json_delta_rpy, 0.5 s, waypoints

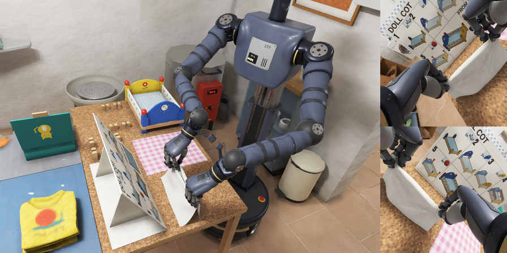R 613 9 99, 1 -1 -100, 99 -13 1, 0, tips 14 36 123, 22 47 124, 4 54 124, -12 47 122, -27 49 109. L 676 166 101, 1 -1 -100, -79 61 -2, 0, tips 14 -33 124, 22 -46 124, 4 -46 125, -13 -47 122, -28 -49 109. Base. Camera 1195 518 859, -64 -51 -58, -68 73 11

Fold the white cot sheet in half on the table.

{"right": {"position": {"x": 54.0, "y": -22.0, "z": 60.0}, "thumb": {"thumb_x": 3.0, "thumb_y": 15.5, "thumb_z": -5.6}, "index": {"index_x": -2.1, "index_y": -10.8, "index_z": -4.4}, "middle": {"middle_x": 0.1, "middle_y": -1.7, "middle_z": -0.5}, "ring": {"ring_x": 0.0, "ring_y": -0.1, "ring_z": 0.0}, "little": {"little_x": 0.1, "little_y": 0.2, "little_z": 0.0}}, "left": {"position": {"x": 54.1, "y": -21.9, "z": 60.2}, "rotation": {"roll": 0.0, "pitch": -0.1, "yaw": 0.1}, "thumb": {"thumb_x": 2.6, "thumb_y": -18.2, "thumb_z": -6.3}, "index": {"index_x": -2.1, "index_y": 9.4, "index_z": -4.1}, "middle": {"middle_x": 0.9, "middle_y": 4.0, "middle_z": -2.5}, "ring": {"ring_x": 0.0, "ring_y": 0.1, "ring_z": 0.0}, "little": {"little_x": 0.2, "little_y": -0.4, "little_z": 0.0}}}
